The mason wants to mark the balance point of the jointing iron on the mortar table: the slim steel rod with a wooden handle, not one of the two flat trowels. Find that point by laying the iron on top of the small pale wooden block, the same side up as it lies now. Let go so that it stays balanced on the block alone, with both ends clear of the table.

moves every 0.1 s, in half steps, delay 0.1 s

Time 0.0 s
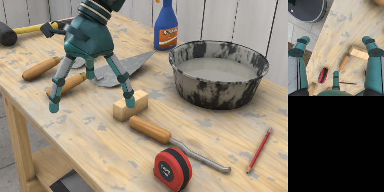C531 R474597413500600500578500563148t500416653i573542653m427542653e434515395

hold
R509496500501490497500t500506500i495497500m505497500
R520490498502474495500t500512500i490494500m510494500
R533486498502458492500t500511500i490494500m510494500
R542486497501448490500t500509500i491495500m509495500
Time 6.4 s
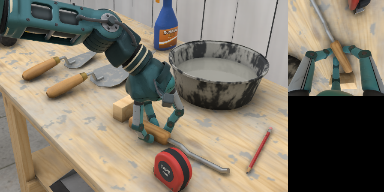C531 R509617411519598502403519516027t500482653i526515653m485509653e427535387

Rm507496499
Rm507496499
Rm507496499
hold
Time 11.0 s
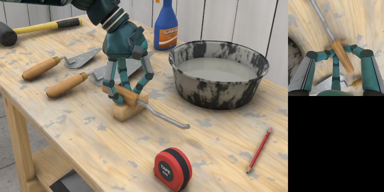C531 R493609434510599490402512518022t500487649i530517653m491505652e423529404

Rt500480502i516509499m472516499
Rt500484502i515509499m472516499
R500500500i505503500m486508500
Ri497499500m499500501
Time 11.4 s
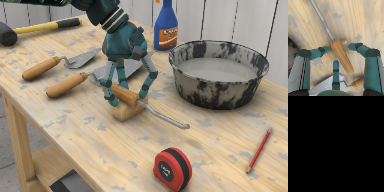C531 R493609434510599490402512518063t500468652i543525652m468519651e423529404

Ri494496501m505497502
Rt500499500i494496500m505497501
Ri495497500
Ri495497500m502499500
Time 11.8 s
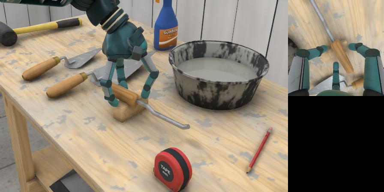C531 R492609434510599490402512518063t500464652i540523652m467519652e423529404

Ri496497500
Ri496497500
R500496500t500495500i500500501m496502500
R501476502t500490500i506503500m491505500
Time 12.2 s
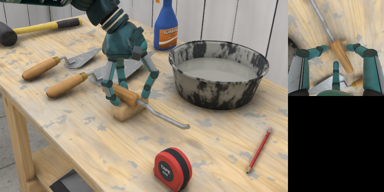C531 R492609434510599489402512518059t500464652i536521652m468518652e423529404

R500454500i506503500
R489436492
R475426484i501500500
R462428477
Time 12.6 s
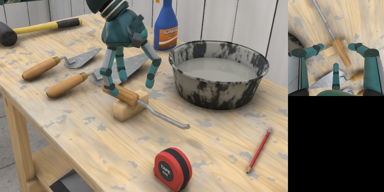C531 R492600434510599490402512518075t500454652i540523653m461523652e419535401

R454438471
R454452471
R460464474
R475478484
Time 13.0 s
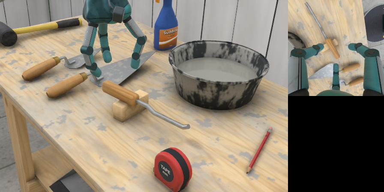C531 R483587428511599490402512518076t500454652i540523653m460523652e411543395

R490492494
hold
hold
hold
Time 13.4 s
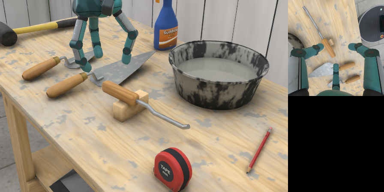C531 R480584426510599490402512518076t500454652i540523653m460523652e408545393

hold
hold
hold
hold
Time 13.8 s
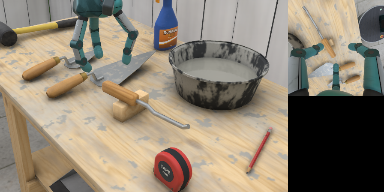C531 R480584426510599490402512518076t500454652i540523653m460523652e409545393

hold
hold
hold
hold
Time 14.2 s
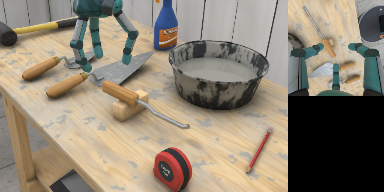C531 R480584426510599490402512518076t500454652i540523653m460523652e409545393

done
